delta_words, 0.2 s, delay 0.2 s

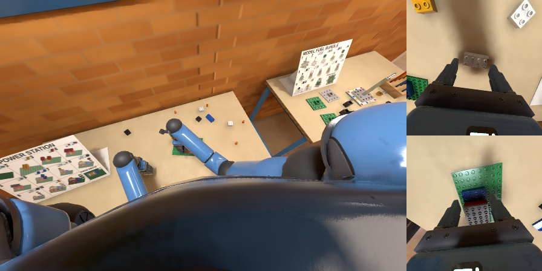R -134 771 311, 0 100 0, 5 0 100, 67. L -337 786 157, 0 100 0, -100 0 -5, 70. Base. Camera 1582, 0 90 43, 100 0 0

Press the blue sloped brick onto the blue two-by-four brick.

R right 40 up 12 away 50 ccw 10 open 4 L right 0 tipaway 0 B500500500
